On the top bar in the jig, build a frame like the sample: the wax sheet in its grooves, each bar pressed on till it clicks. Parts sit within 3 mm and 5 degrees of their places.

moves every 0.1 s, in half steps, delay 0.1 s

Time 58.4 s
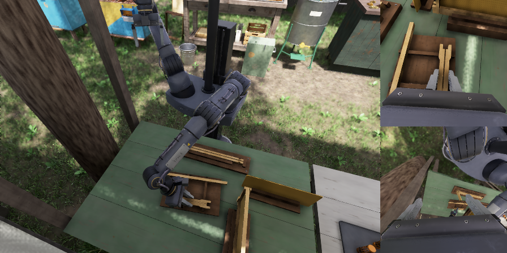C548 R446602474503596471600500509110e434587557 L496705326558581491485500401024e512629384

L502474501498500499500
L501468503492492499500e506484500
L503468503485482499500
L509472505481476500500
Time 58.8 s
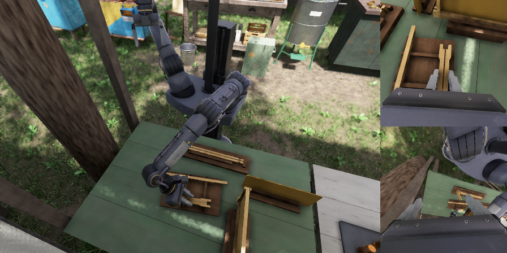C548 R446602474503596471600500509110e434587557 L496700326559580490489496401024e513625384

L510476508477472501500
L513478511475470500500
L517478512477472501500
L518478514477472501500
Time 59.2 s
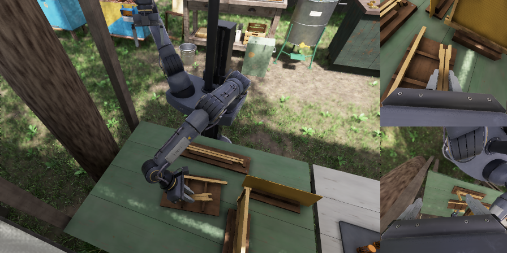C548 R446602474503596471600500509110e434587557 L498696327561579489507481402024e514620385

L522478518475470500500
L525478521474470502500
L526478523474472502500
L528478524475472500500
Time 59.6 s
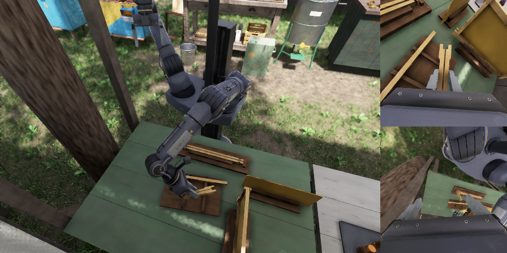C548 R446602474503596471600500509110e434587557 L503690331563577487530461413024e517610388

L529478526474472502500
L533478528474472502500
L535480528474472502500
L534480530474472502500
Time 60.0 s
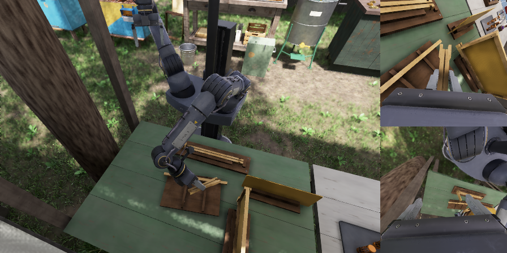C548 R446602474503596471600500509110e434587557 L508686336564575486545447428024e520602391

L536480533474472502500
L537480533472472501500
L539482534472472501500
L539482534474472502500
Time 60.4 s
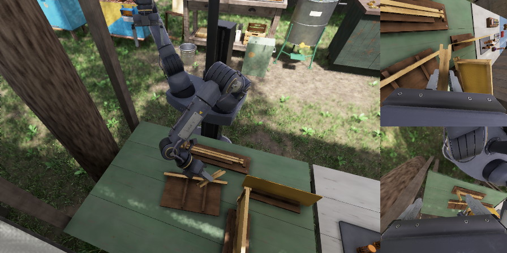C548 R446602474503596471600500509110e434587557 L517682343567573484560434454024e524591397

L539484534472472503500
L539484534472474503500
L541484535472474503500
L541486535473474504500
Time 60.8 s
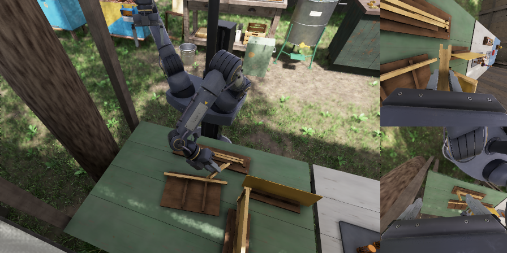C548 R446602474503596471600500509110e434587557 L525679351569571482568429482024e527584403

L539488534473474504500e520476521
L539488534472474503500e518478521
L539488534472474503500e516478522
L537490533472474503500
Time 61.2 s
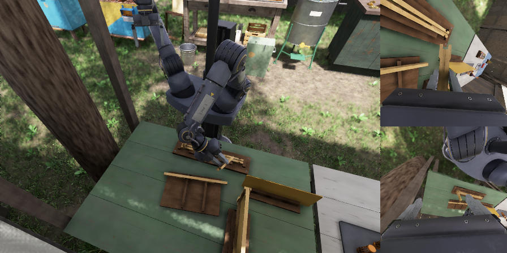C548 R446602474503596471600500509110e434587557 L534676358570569481571431511024e532578408

L537492533472474503500
L536492531472476503500
L536494531472476503500
L534496530469476505500
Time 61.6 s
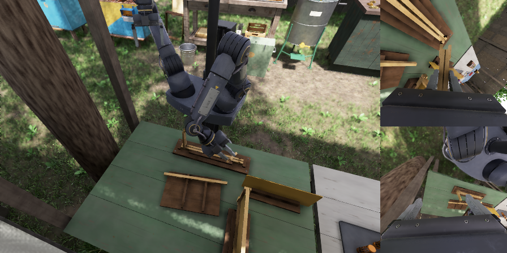C548 R446602474503596471600500509110e434587557 L541675364572566480569437536024e534575411

L533496528469476505500
L529498526471476505500
L528500524471476505500
L527502521469476505500
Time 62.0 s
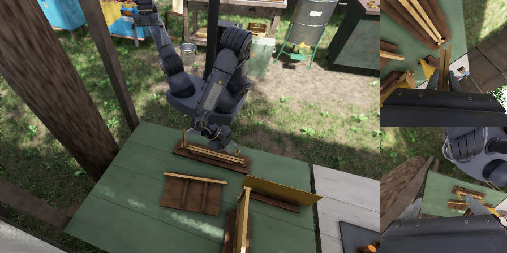C548 R446602474503596471600500509110e434587557 L548674370573564478562450561024e535572416

L525504521469476505500
L521506520469476505500
L520508517469478505500
L516510514468478506500
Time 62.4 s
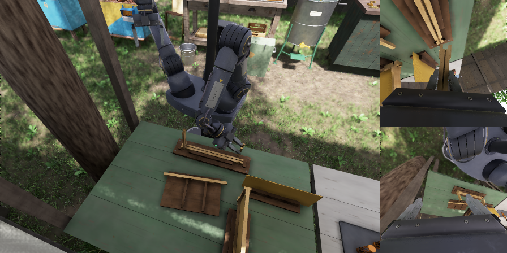C548 R446602474503596471600500509110e434587557 L553675374575562477551469580024e534571418

L513510511470478507500
L510510508473480506500
L507512504475482505500
L503510503482488503500
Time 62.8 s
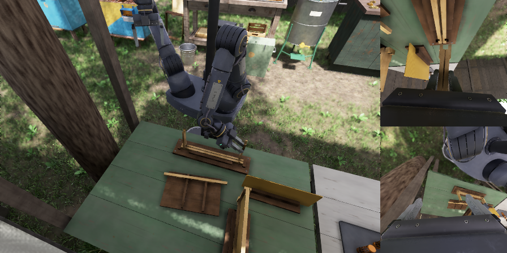C548 R446602474503596471600500509110e434587557 L555678377576559475537491592024e531572418

L502506501489492503500
L502502501493496502500
hold
hold
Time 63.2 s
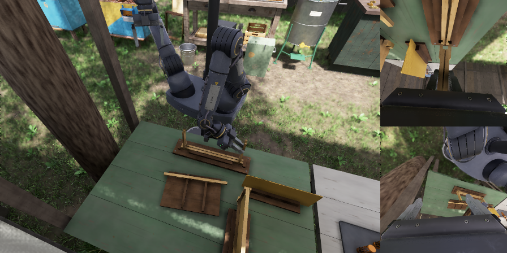C548 R446602474503596471600500509110e434587557 L556679377577558474531501595024e528573418

L500506500
L500514500
L500518500
L500518500
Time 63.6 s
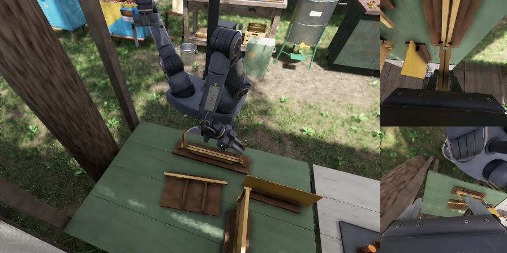C548 R446602474503596471600500509110e434587557 L556681377577558474531501595024e525575417

L500518500
L502518501502500501500
L502518501
L502518501e492512485
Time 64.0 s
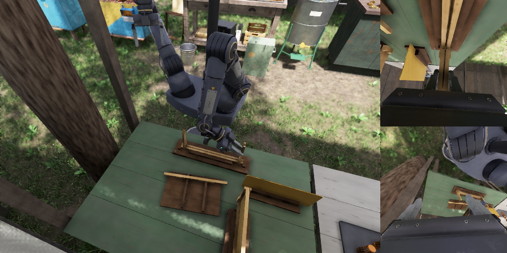C548 R446602474503596470600500509110e434587557 L555685376577558475531500595024e522578414

L502516501
L502520501
L502520501
L502518501
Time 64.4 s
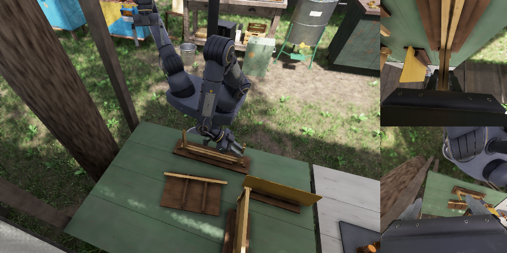C548 R445602474503595470600500509110e434587557 L556686376579556474531500595024e521579413

L502510501
L502504501
L502498501
L502492501
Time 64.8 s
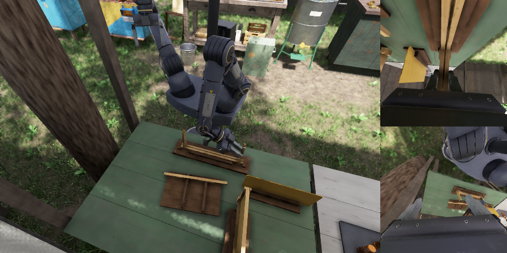C548 R446602474503596470600500509110e434587557 L556687376578557475531500595024e522579413

L501490503
hold
hold
R502500501
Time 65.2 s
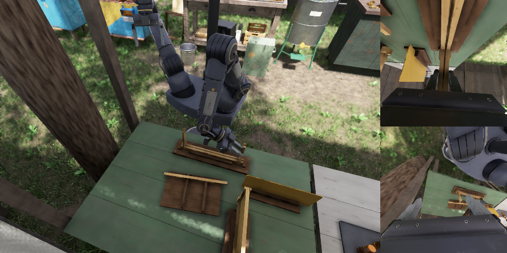C548 R446602474503596471600500509110e434587557 L556685376577558475531500595024e523577414

hold
L502504501
L502508501500500500515
L500506500
L499502502
hold
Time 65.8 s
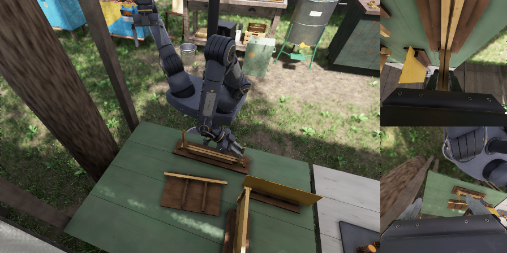C548 R446602474503596471600500509110e434587557 L556687376578558475531500595024e522578413

hold
hold
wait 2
L495488503
L487476502499500502500
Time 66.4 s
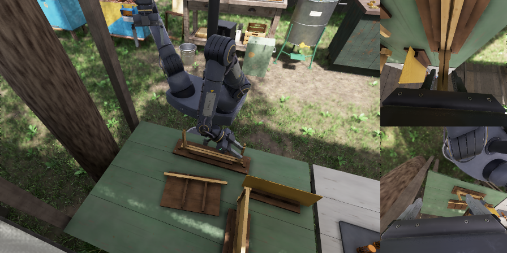C548 R446602474503596471600500509110e434587557 L555686377577558475531500595039e522578414

L475456492502500507500
L468438475504500512487
L471428453506500519500
L479426436509500524500
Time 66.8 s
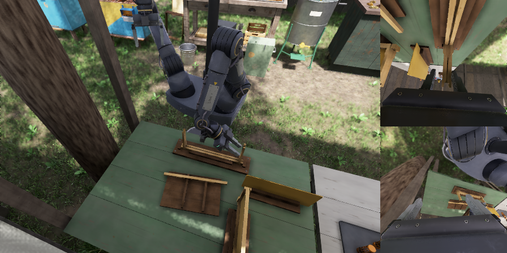C548 R446602474503596471600500509110e434587557 L550677374574562476531500595039e530572418

L496434423510500527500
L514444414510500527500
L530458409510500528500
L545472409510500528500
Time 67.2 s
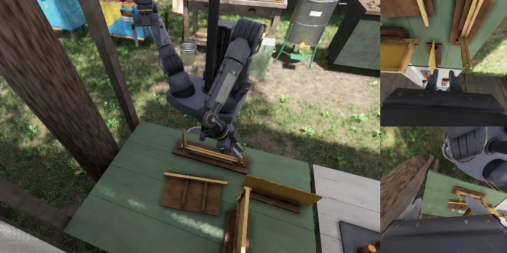C548 R446602474503595470600500509110e434587557 L549662355559579482531499595026e549569418

L557486416510500528500
L566496421510500528500
L574504430510500528500
L583512439511500531500
